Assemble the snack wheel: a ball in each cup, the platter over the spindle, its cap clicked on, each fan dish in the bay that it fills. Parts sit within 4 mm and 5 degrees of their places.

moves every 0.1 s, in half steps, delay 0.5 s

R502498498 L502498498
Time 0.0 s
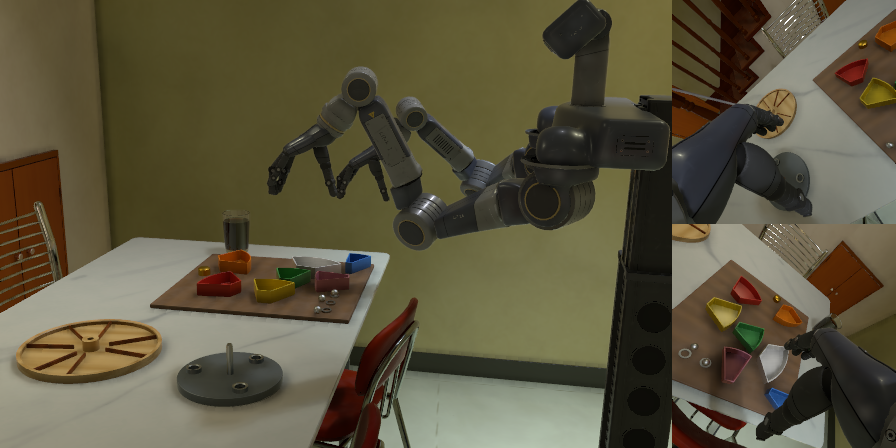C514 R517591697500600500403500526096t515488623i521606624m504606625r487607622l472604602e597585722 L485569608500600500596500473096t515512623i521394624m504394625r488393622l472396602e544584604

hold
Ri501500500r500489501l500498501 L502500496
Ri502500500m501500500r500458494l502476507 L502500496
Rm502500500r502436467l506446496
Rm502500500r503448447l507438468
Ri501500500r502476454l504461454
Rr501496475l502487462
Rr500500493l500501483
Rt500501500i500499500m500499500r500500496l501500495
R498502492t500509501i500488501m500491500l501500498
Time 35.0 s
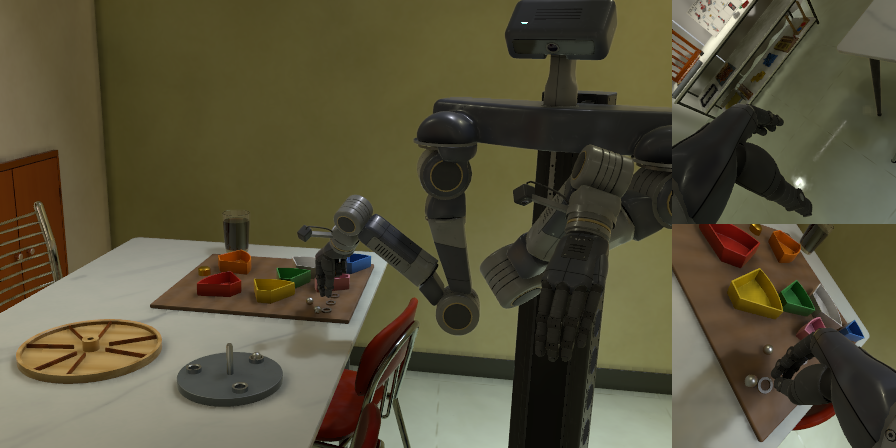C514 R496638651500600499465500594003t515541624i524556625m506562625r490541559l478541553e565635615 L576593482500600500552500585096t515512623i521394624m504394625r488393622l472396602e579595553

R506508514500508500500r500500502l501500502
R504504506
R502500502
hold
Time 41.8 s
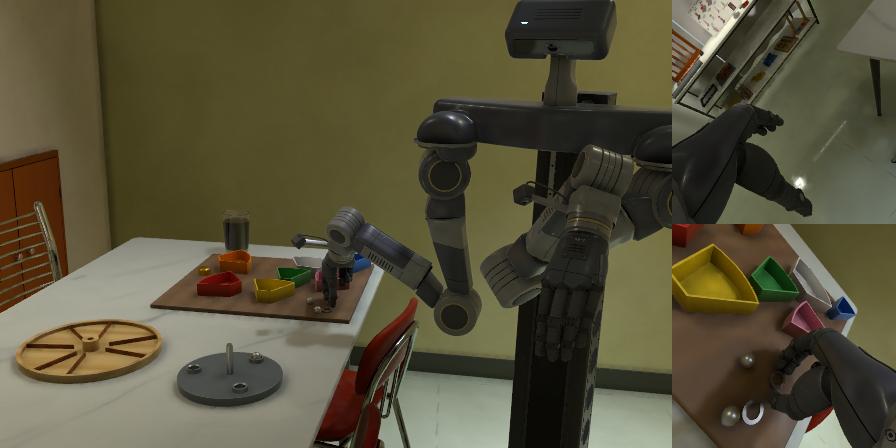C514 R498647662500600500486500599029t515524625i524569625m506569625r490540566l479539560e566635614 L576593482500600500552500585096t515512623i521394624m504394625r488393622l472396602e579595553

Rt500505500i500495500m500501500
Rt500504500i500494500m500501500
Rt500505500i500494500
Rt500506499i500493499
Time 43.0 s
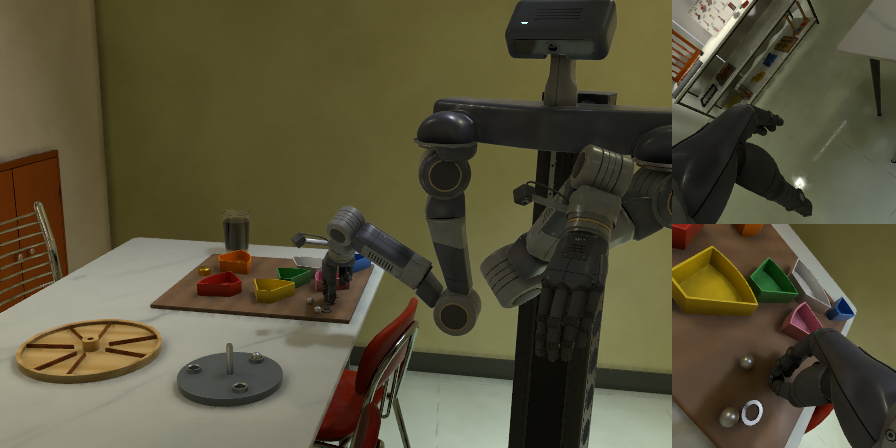C514 R498646662500600500487500599006t514539625i525556627m506565625r490540566l479539560e566635614 L576593482500600500552500585096t515512623i521394624m504394625r488393622l472396602e579595553

R504468500r500500497
R504468500i499495498m500498499r500500497l500500498
R502476502t500497502i500498500m500500502r500500505l500499505
R502486502t500498502m500499502
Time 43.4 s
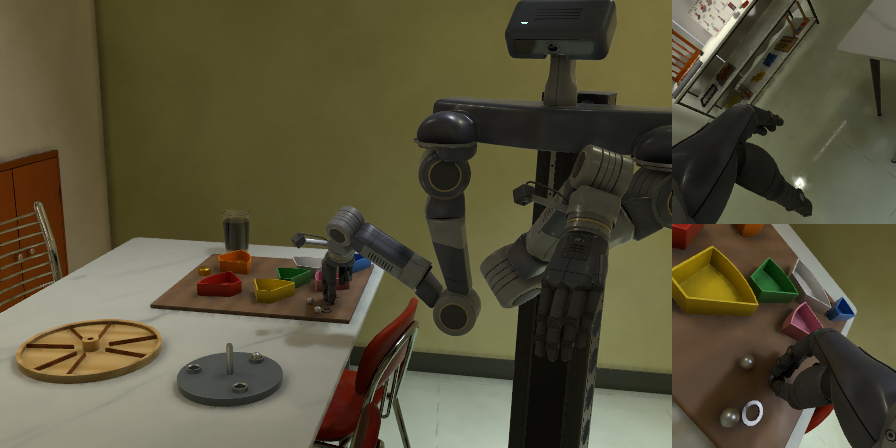C514 R498646662500600500487500599006t514539624i525556626m507564625r490540563l479539557e566635614 L576593482500600500552500585096t515512623i521394624m504394625r488393622l472396602e579595553

Rm500498502r500500506
Ri500498500m500495500
Rm500495500
Rm500495500
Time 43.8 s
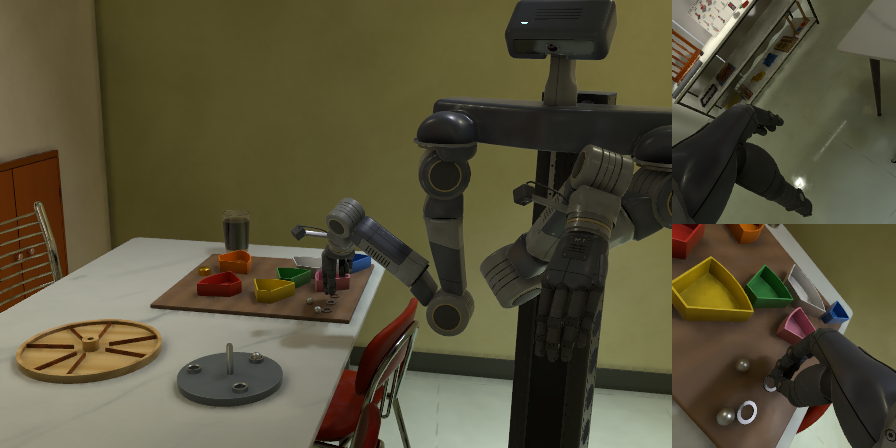C514 R498640662500600500486500599000t515545622i524553625m506559623r490540559l479540554e561635615 L576593482500600500552500585096t515512623i521394624m504394625r488393622l472396602e579595553

Rm500499500
Rt501505498i499496498m500498498r500500499
Ri499497499m500499499r500500497l500500498
Ri499497499l500500497
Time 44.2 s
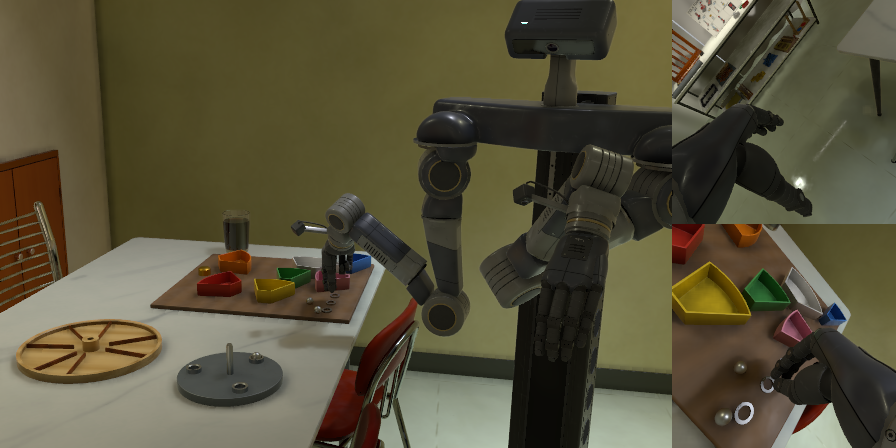C514 R498639662500600500486500599000t514543624i524552626m507556625r490540566l479539559e560635615 L576593482500600500552500585096t515512623i521394624m504394625r488393622l472396602e579595553

Rt501504499r500500497
Rr500501498l500501498
Rr500501498l500501498
hold
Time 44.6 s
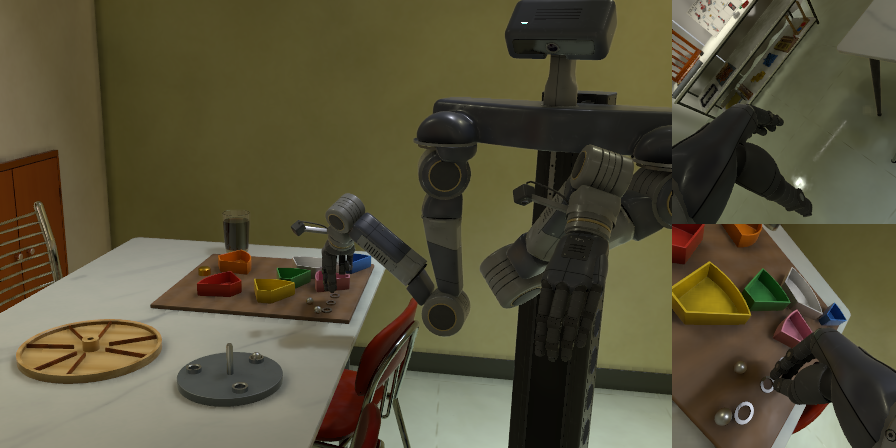C514 R498639662500600500486500599000t515543624i524551625m507554625r490540566l479539559e560635615 L576593482500600500552500585096t515512623i521394624m504394625r488393622l472396602e579595553

hold
hold
hold
hold
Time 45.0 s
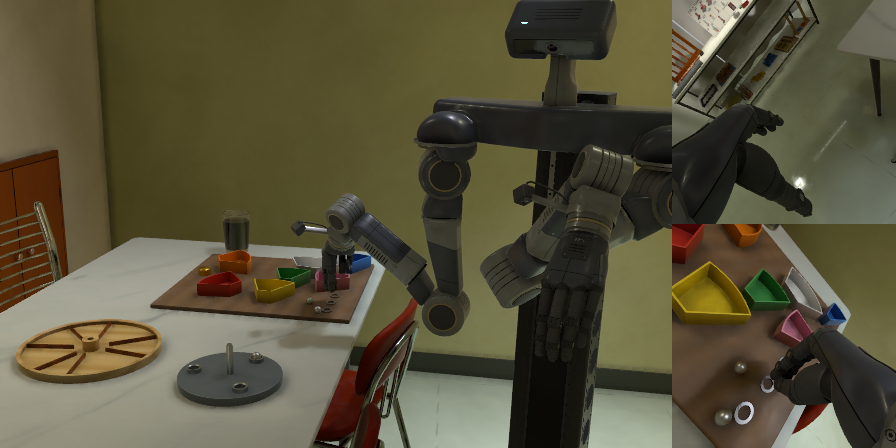C514 R498639662500600500486500599000t515544624i524551626m507554625r490541562l479540556e560635615 L576593482500600500552500585096t515512623i521394624m504394625r488393622l472396602e579595553

Rr500500499
hold
R502492502500494500500t501498500i500502500m500503500r500500501l501500501
R502488502500488500500t501489500i501510500m500510500l500500502
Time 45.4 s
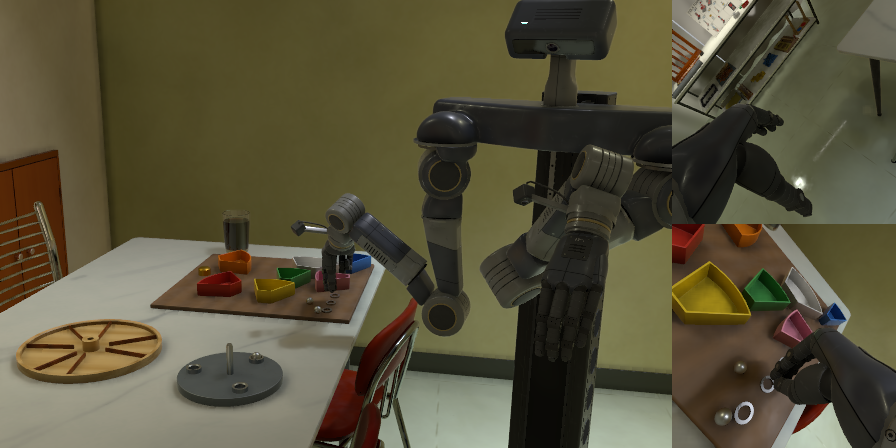C514 R498639662500600500486500599000t515544624i524551626m507554625r490541561l478540555e560635615 L576593482500600500552500585096t515512623i521394624m504394625r488393622l472396602e579595553

R504492504500476500500t501483501i500512500m500512500r500500502e518498510
R504496508500466500500t500483500i500515500m500512500r500500502l500500502e536496525
R502496512500448502500i499511500l500500502e557494541
R502492518502432502500r500500502e567490551
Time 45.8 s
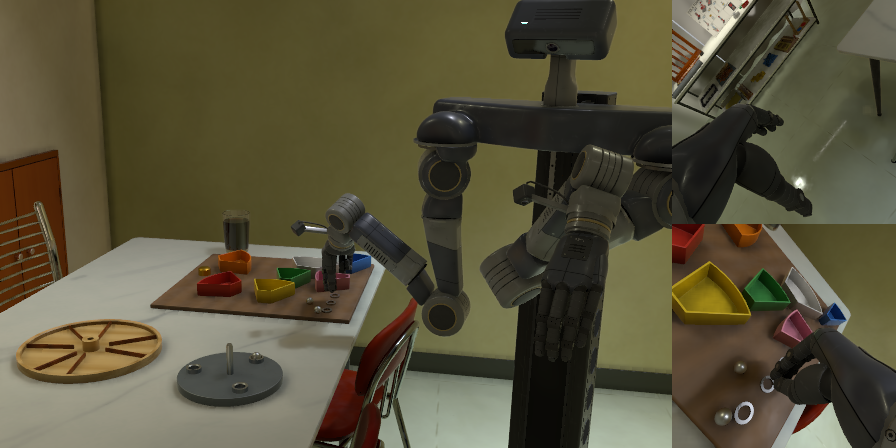C514 R498639662500600500486500599000t515544624i524551626m507554625r490541561l478540555e560635615 L576593482500600500552500585096t515512623i521394624m504394625r488393622l472396602e579595553

R502488520504426504500r500500502e563488545
R504494514502440502500l500500501e542490523
R504500510500446500500r500499502e526492512
R502500510500446500500l501499501e514494508
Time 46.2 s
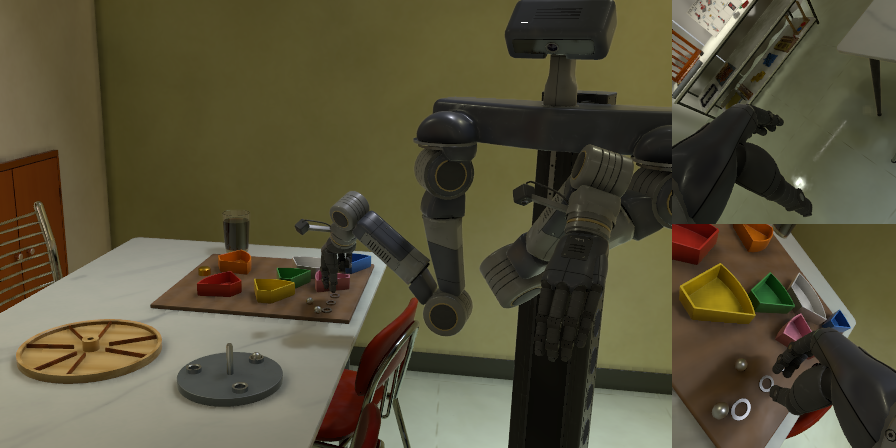C514 R498639661501600499473501596023t515527625i524565626m507567625r490541563l478540557e565635616 L576593482500600500552500585096t515512623i521394624m504394625r488393622l472396602e579595553

R504500510498446502500e514494520
R504500510498444500500e519490536
R504498510500444500500e521484550
R504498510500444502500
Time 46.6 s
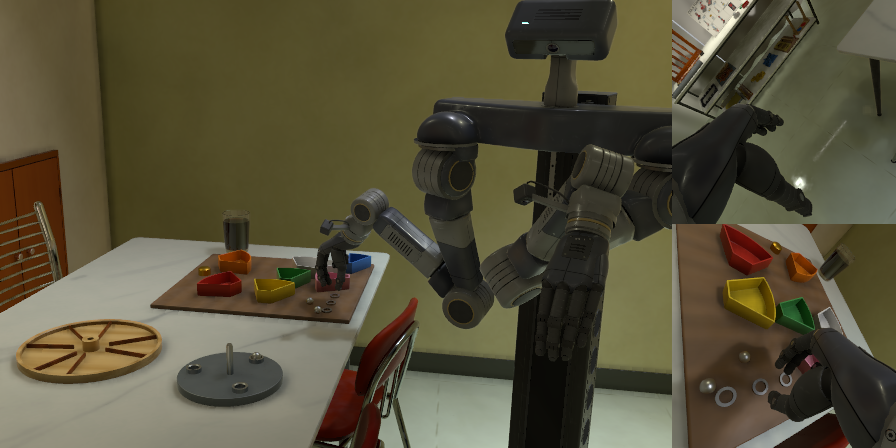C514 R499638665500600500430500571030t515524624i524569626m507569625r490541565l478540559e575633623 L577592482500600499552500585096t515512623i521394624m504394625r488393622l472396602e579595553

R504498510500444502500
R504498510500446500500
R504500510500446500500
R502500510498446502500
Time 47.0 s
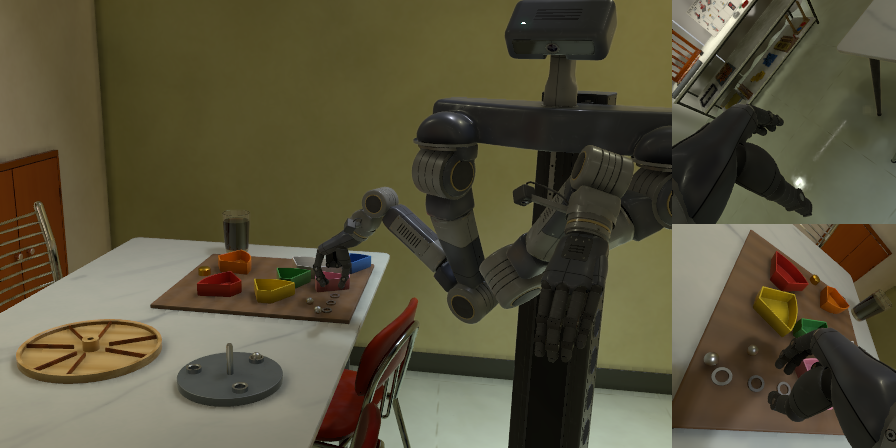C514 R499638667501600500407500536030t515524624i524569626m507569625r491540566l479539560e579630630 L576592482500600500552500585096t515512623i521394624m504394625r488393622l472396602e579595553

R504498508498444502500
R504498508500444500500e493470556
R504500510500446500500e485472552
R504500510500446500500
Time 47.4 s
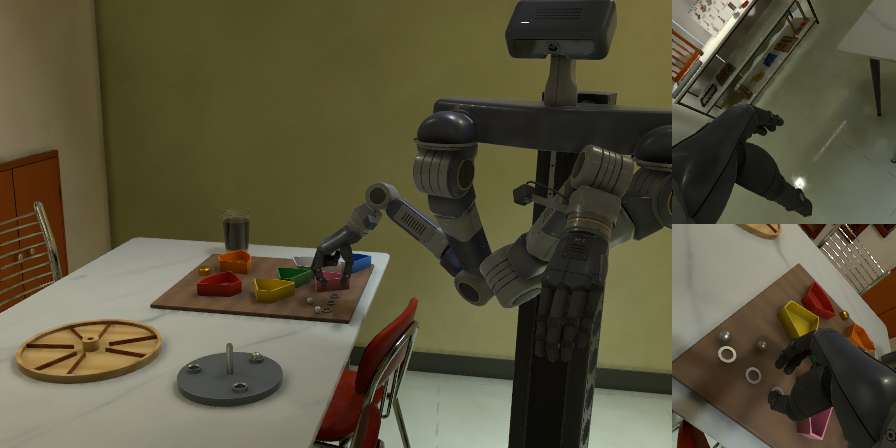C514 R500638669500600501400501494030t515524624i523569626m507569625r491540566l479539560e584624645 L576593482500600500552500585096t515512623i521394624m504394625r488393622l472396602e579595553

R504500510500444500500
R504500510500444500500
R504500508500446500500
R504498508500448500500
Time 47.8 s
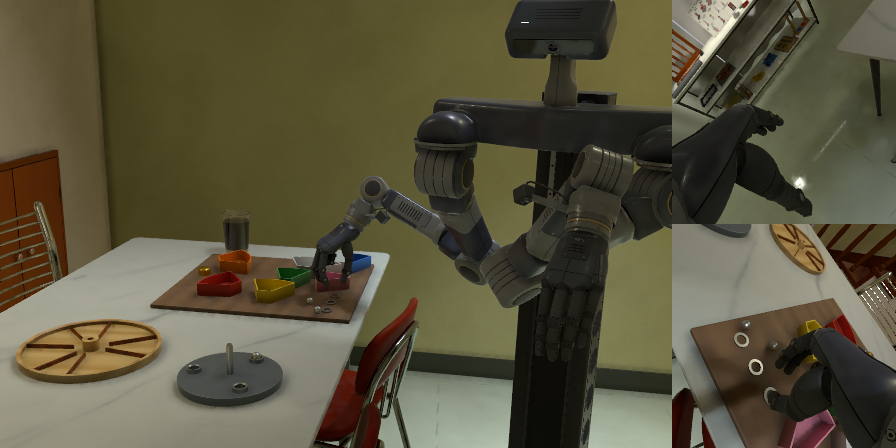C514 R500637671500600500412500453030t515524624i524569626m507569625r491540566l479539560e583617658 L576593482500600500552500585096t515512623i521394624m504394625r488393622l472396602e579595553

R504498508500452500500
R504500506500460500500
R504504504500474500500
R504508504500484500500
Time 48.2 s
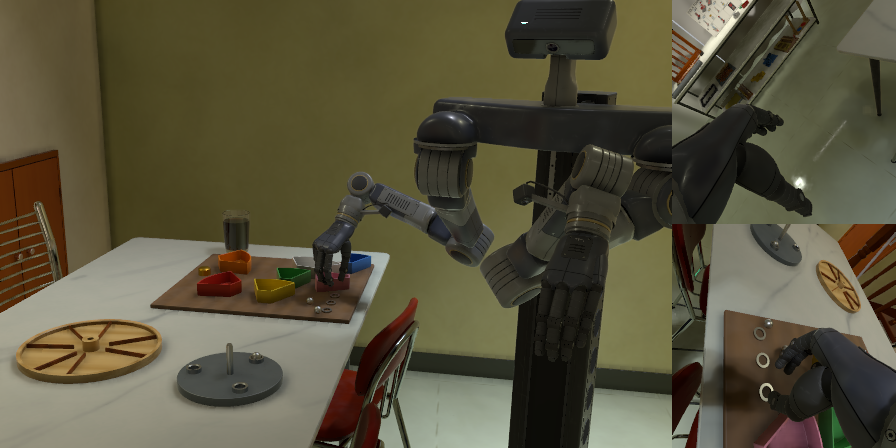C514 R500638673500600500440500420030t515524624i524569626m507569625r491540566l479539560e578609669 L576592482500600500552500585096t515512623i521394624m504394625r488393622l472396602e579595553

hold
hold
R502500500
hold
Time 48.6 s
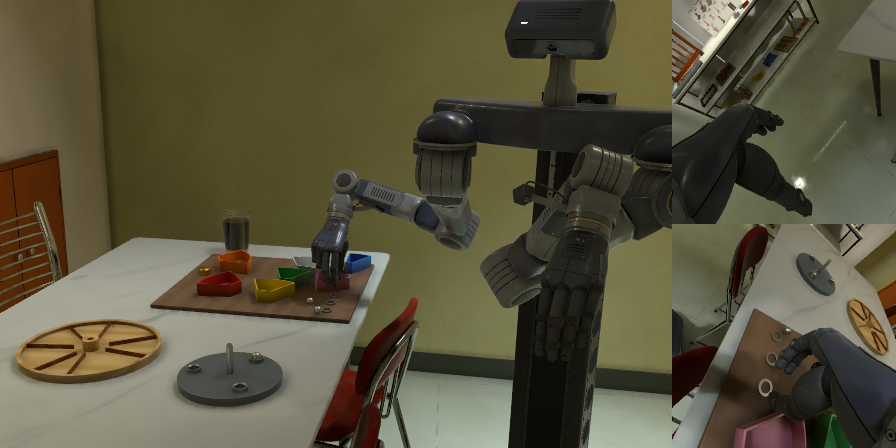C514 R500638675500600500469500405030t515524624i523569626m507569625r491540566l479539560e573604675 L576592482500600499552500585096t515512623i521394624m504394625r488393622l472396602e579595553

hold
hold
R502504502
R502512504
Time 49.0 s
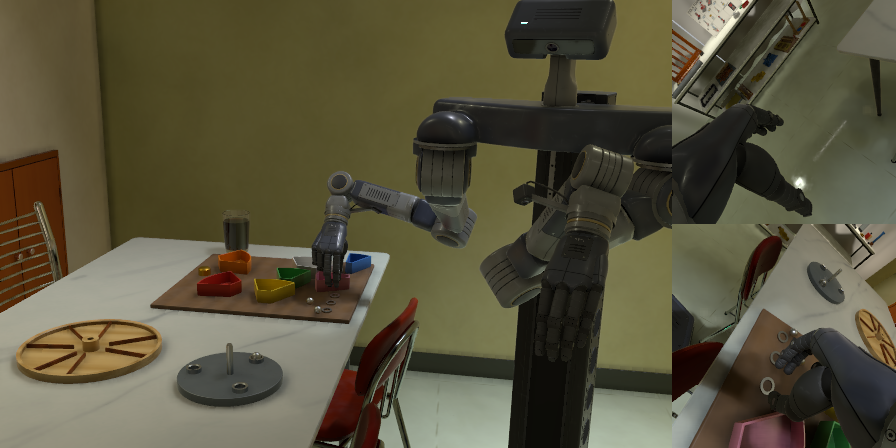C514 R501639675500600500474500403030t515524624i523569626m507569625r491540566l479539560e572604675 L576593482500600500552500585096t515512623i521394624m504394625r488393622l472396602e579595553

R502524504
R502530502
R502526500
R502516500
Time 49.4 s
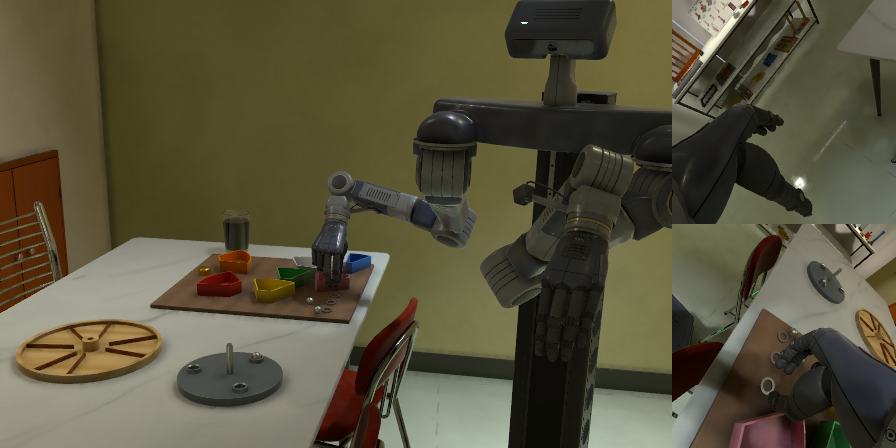C514 R501639675500600500474500403030t515524624i523569626m507569625r491540566l479539560e572604675 L576593482500600499552500585096t515512623i521394624m504394625r488393622l472396602e579595553

R502508500
hold
hold
hold
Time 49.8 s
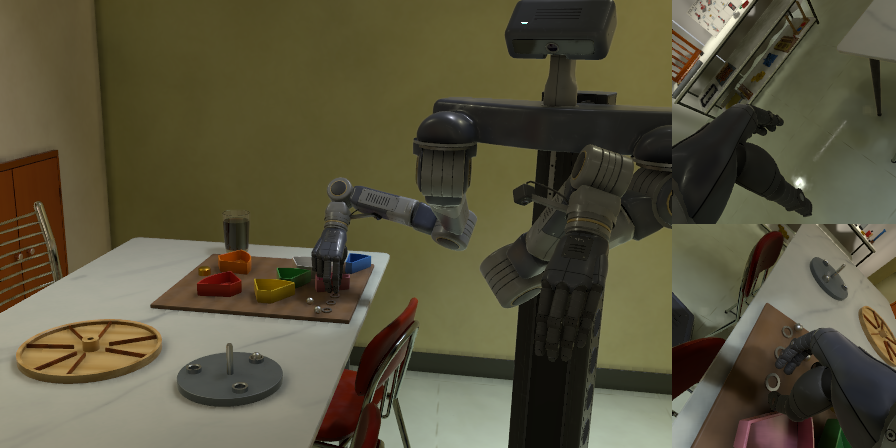C514 R501645675500600500474500403030t515524624i524569626m507569625r491540566l479539560e572606674 L576593482500600499552500585096t515512623i521394624m504394625r488393622l472396602e579595553

Rt500504500i500495500m500495500
hold
Rt500504500i500494500m500495500
Rt500504500i500494500m500495500
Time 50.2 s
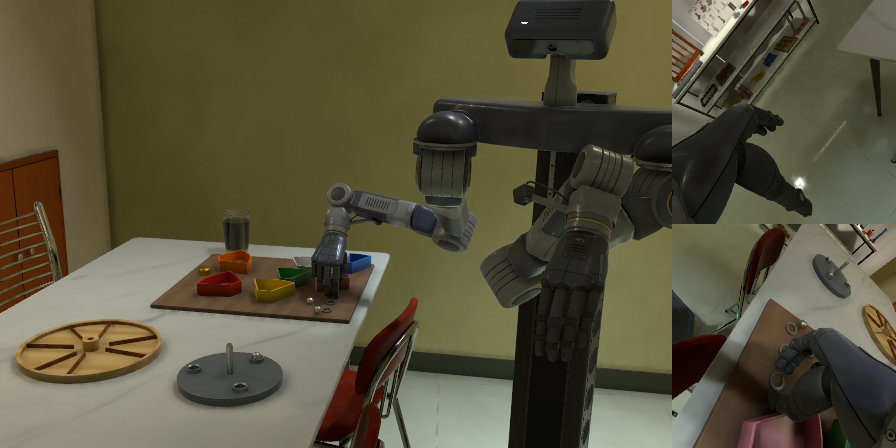C514 R500646676500600500474500404030t515524624i524569626m507569625r491540566l479539560e572606673 L576593482500600500552500585096t515512623i521394624m504394625r488393622l472396602e579595553

Rt500504500i500494500m500495500
Ri500494500m500498500
Rt500504500i500500499m500501499
Rt500504500
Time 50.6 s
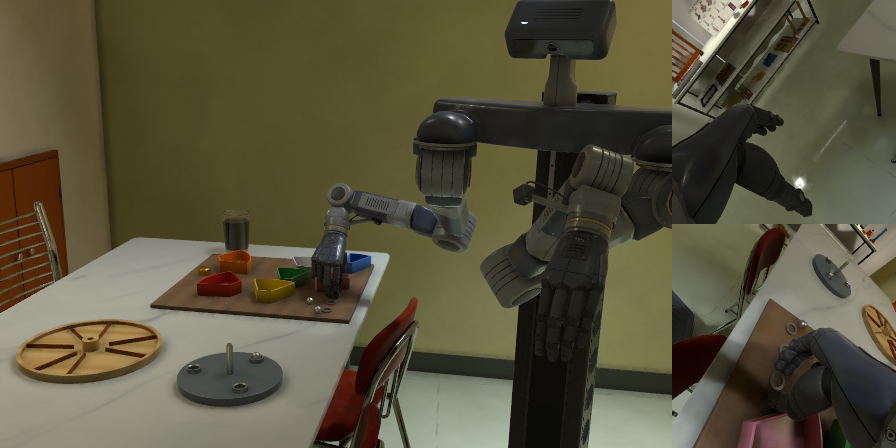C514 R500646675500600500474500404022t515527624i524565626m507565625r491540566l479539560e572606673 L576593482500600499552500585096t515512623i521394624m504394625r488393622l472396602e579595553

Rt500504500
Rt500504500
Rt500505500
Rt500505500i500501500m500501500
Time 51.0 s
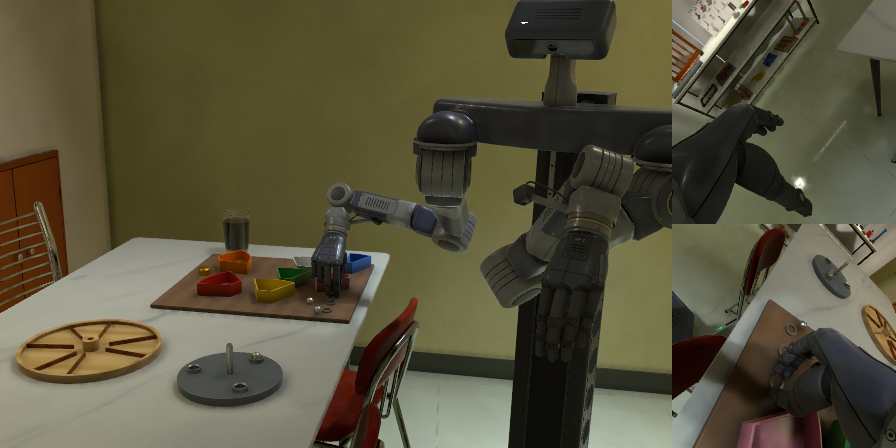C514 R500646675500600500474500403015t515531624i524560626m507562626r491540566l479539560e572606673 L576593482500600500552500585096t515512623i521394624m504394625r488393622l472396602e579595553

Rt500505499
Rt500506499
Rt500506499
Rt500505500
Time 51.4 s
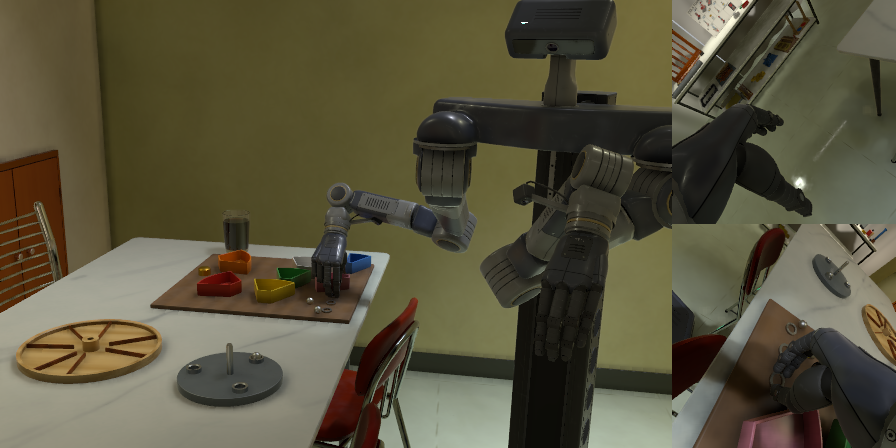C514 R501646676500600500474500404013t515535625i524562625m507564625r491540566l479539560e572606674 L576592482500600499552500585096t515512623i521394624m504394625r488393622l472396602e579595553

Rt500502499
Rt500505498i500498500m499498500r500501499l500500499
Rt501509496i499496499m499496499r500500497l500500498
R502500498t501511496i499495499m499495499l500500497
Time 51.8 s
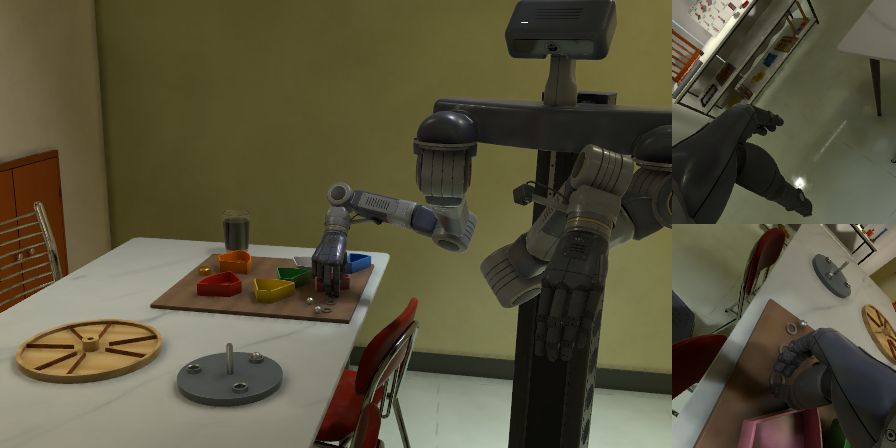C514 R501646676500600500474500404010t515538625i524563625m507565625r491540566l479539560e572606674 L576592482500600499552500585096t515512623i521394624m504394625r488393622l472396602e579595553

Rr500500497
Rr500500497l501501497
R502498498m500496498
R502492498r499500497l501501498
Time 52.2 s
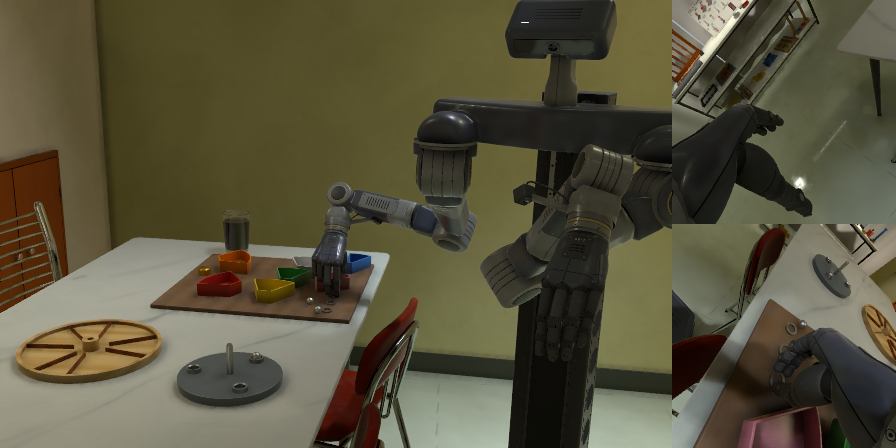C514 R501646676500600500474500404009t515539624i524562625m506564625r491540566l479539559e572606674 L576592482500600499552500585096t515512623i521394624m504394625r488393622l472396602e579595553

R502482498r499500497l500500498
R502470500
R502464502m500498500r500501497l500500498
R502464500t499493503i501500501m501500502r500500507l500499506
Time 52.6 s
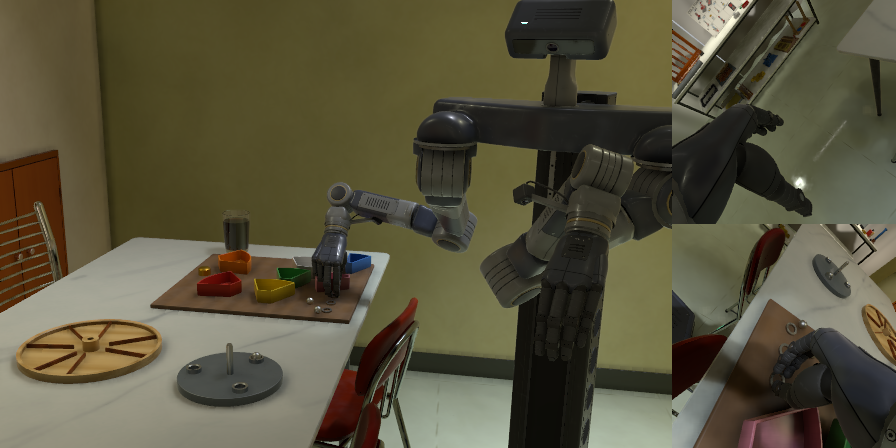C514 R501646676500600500474500404008t515539624i523560625m506564625r491540562l479540556e573606674 L576592482500600499552500585096t515512623i521394624m504394625r488393622l472396602e579595553

R502470500t499495503i501498501m501499502
R502478502m500498502r500500507
R502488500i500495500m500495500
Ri500495500m500494500
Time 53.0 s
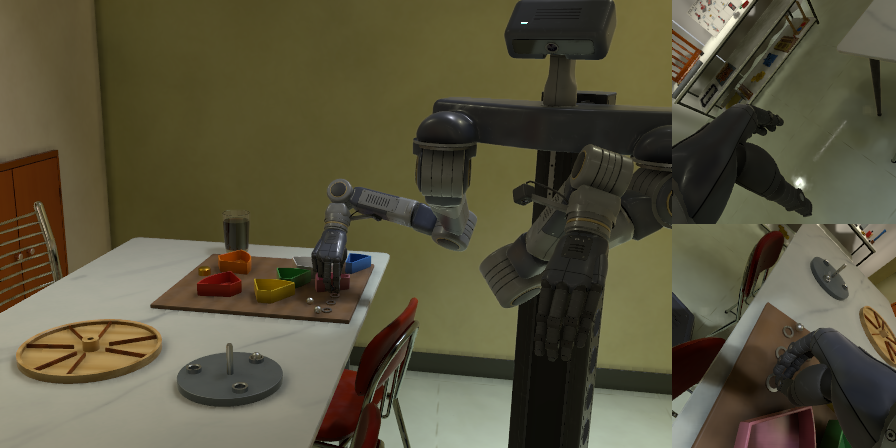C514 R501642676500600500474500404000t516548621i523559624m506560623r490540559l479540553e572604675 L576593482500600500552500585096t515512623i521394624m504394625r488393622l472396602e579595553

Ri500495500m500494500
Ri500496500m500495500
Rt501504499i499498499m500498499
R502502500t501502499i499501499m500501499
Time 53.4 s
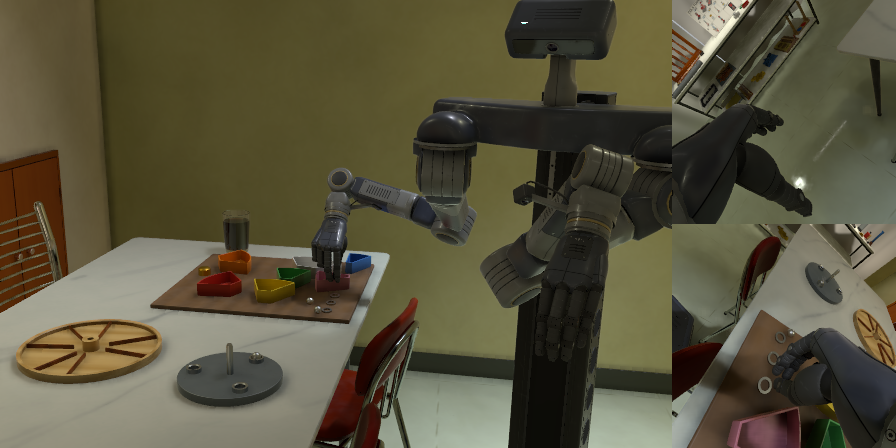C514 R500636676500600500474500404000t515543624i524557625m506559626r490540566l479539559e572602676 L576592482500600499552500585096t515512623i521394624m504394625r488393622l472396602e579595553

R502504500t500493500i501509501m500508499
R502506500t500484500i502514500m500512500
R502508502t500482500i500514500m500514500
R502506502
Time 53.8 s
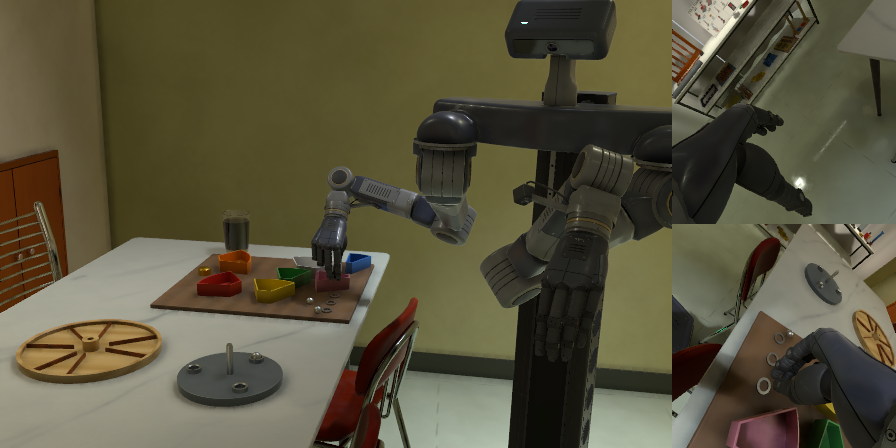C514 R500636675500600500474500403000t515542625i524552626m506553626r490540566l479539559e572602676 L576593482500600499552500585096t515512623i521394624m504394625r488393622l472396602e579595553

R502502500t500494500i499505500
hold
hold
hold
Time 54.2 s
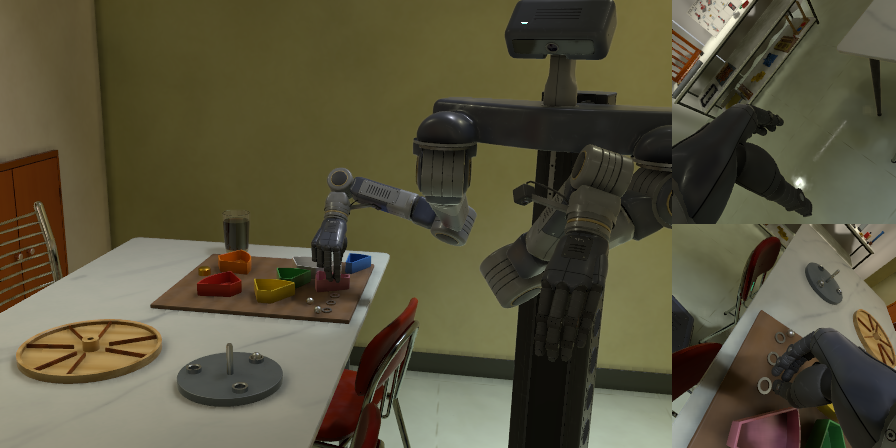C514 R500637675500600500474500403013t515534624i525562626m507562625r490540566l479539559e572603676 L576593482500600499552500585096t515512623i521394624m504394625r488393622l472396602e579595553

R504506500
R504514500
R502526500
R502534502
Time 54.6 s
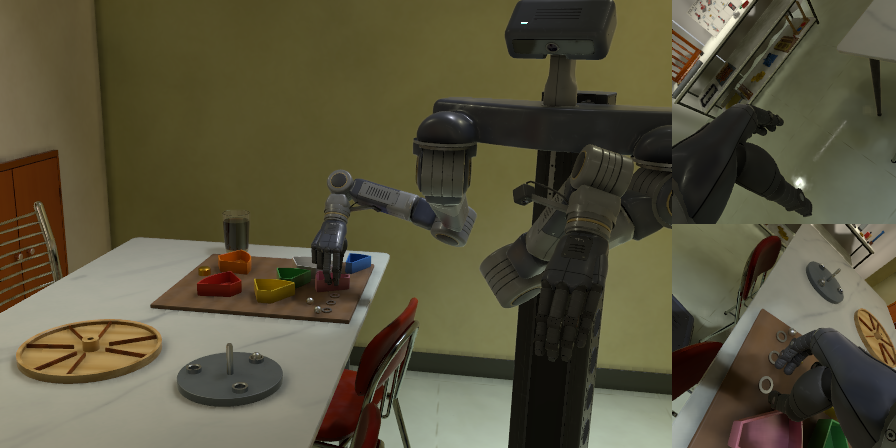C514 R500638675500600500474500403029t515525624i524569625m507569625r490540566l479539559e572603676 L576593482500600499552500585096t515512623i521394624m504394625r488393622l472396602e579595553

R504530500
R502518500
R502508502
hold
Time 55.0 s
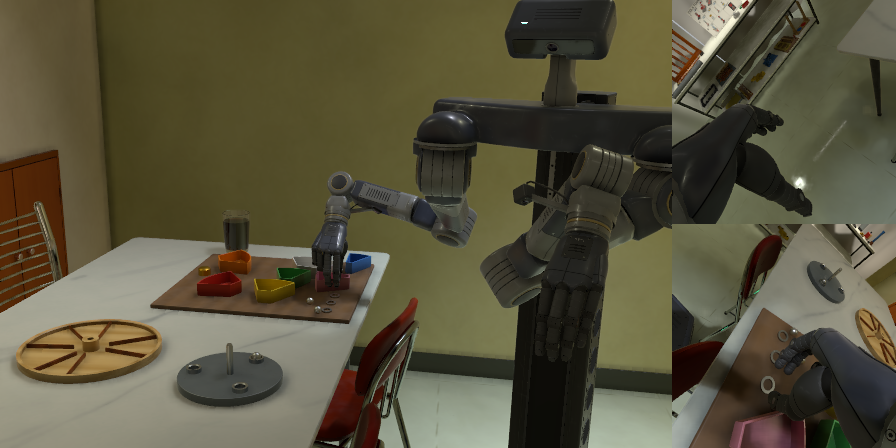C514 R501640675500600500474500403029t515524624i524569625m507569625r490540566l479539559e573604675 L576593482500600499552500585096t515512623i521394624m504394625r488393622l472396602e579595553

hold
hold
Rt500506500i500495500m500495500
hold
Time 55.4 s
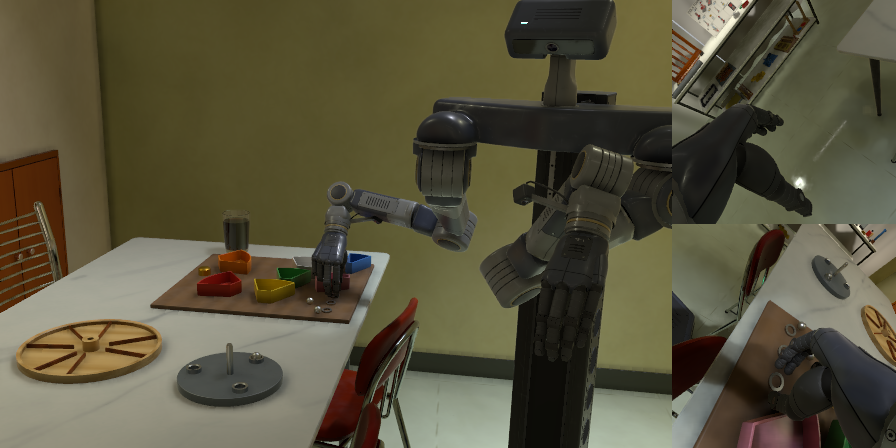C514 R501646676500600500474500404029t515524624i524569625m507569625r490540566l479539559e573606674 L576593482500600499552500585096t515512623i521394624m504394625r488393622l472396602e579595553

Ri500495500m500495500
Rt500505500i500495500m500495500
Rt500504500i500495500m500495500
Rt500504500i500494500m500499500
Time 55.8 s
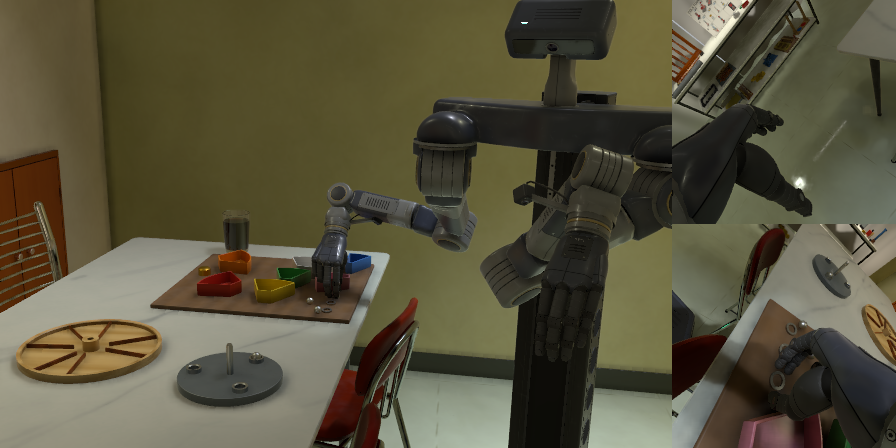C514 R501646676500600500474500404029t515525624i524569625m507569625r490540566l479539559e573606674 L576593482500600499552500585096t515512623i521394624m504394625r488393622l472396602e579595553

Rt500505500i500494500
Rt500505500i500494500m500501499
Rt500505500i499493500
Rt500506500i499492499
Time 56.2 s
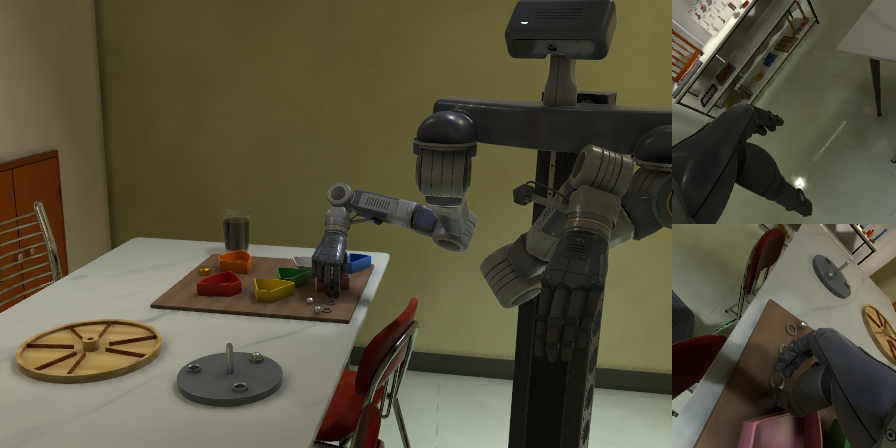C514 R501646675500600500474500403016t515531624i524562626m507563626r490540566l479539559e573606674 L576593482500600499552500585096t515512623i521394624m504394625r488393622l472396602e579595553

Rt500505500
Rt500504499i499495498m500498500
Rt501508496i498493497m499496499r500501498l500500498
Rt501512495i498491496m499495498r500500497l501500497
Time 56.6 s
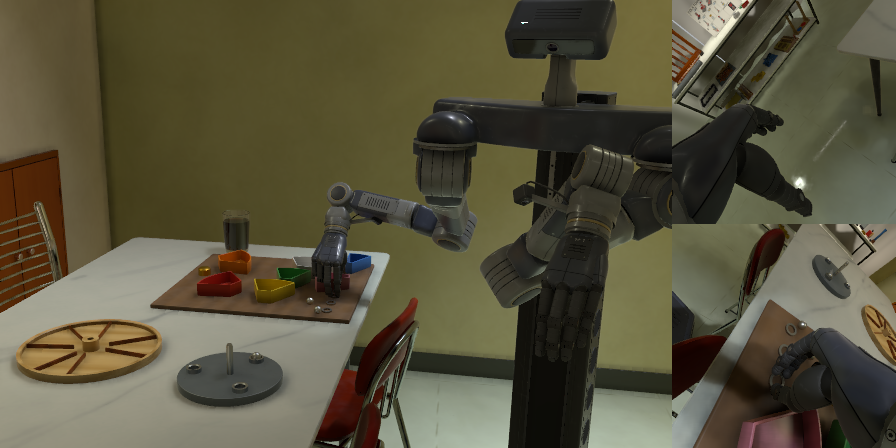C514 R501646675500600500474500404009t515536625i524557626m507563625r490540566l479539559e573606674 L576593482500600500552500585096t515512623i521394624m504394625r488393622l472396602e579595553

R502500500
R502494500r500500497l501501497
R502484500r500500497
R502470500l500500498
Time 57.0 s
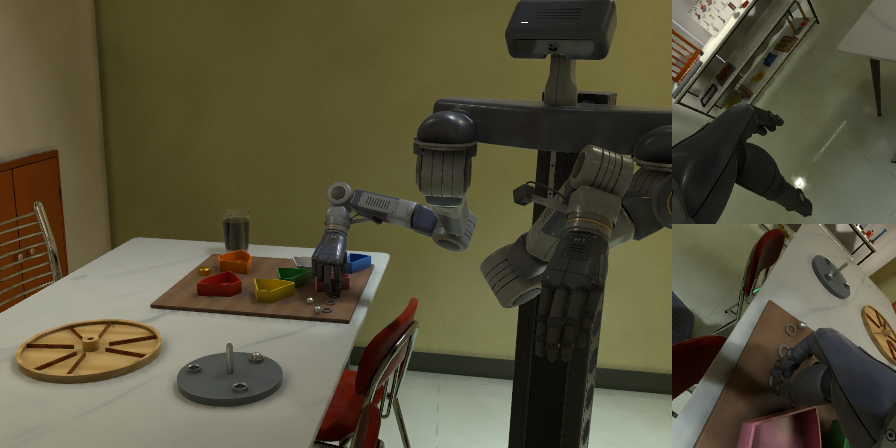C514 R501646675500600500474500404006t515538625i525555627m507563625r490540566l479539559e573606674 L576593482500600500552500585096t515512623i521394624m504394625r488393622l472396602e579595553

R504464502m500499500r500500497l500500498
R502462500l500500498
R502470500t500498502i499499500m501499502r500500506l500499505
R502480500l500499506
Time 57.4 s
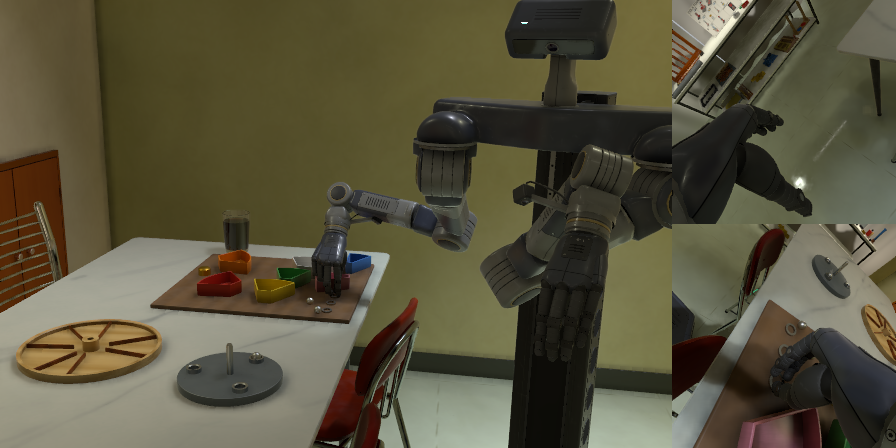C514 R501645675500600500474500404000t515544623i525552625m506558623r490540562l479540556e573605674 L576593482500600499552500585096t515512623i521394624m504394625r488393622l472396602e579595553

R502488500m500498502
Rm500496500
Rm500495500
Rm500495500
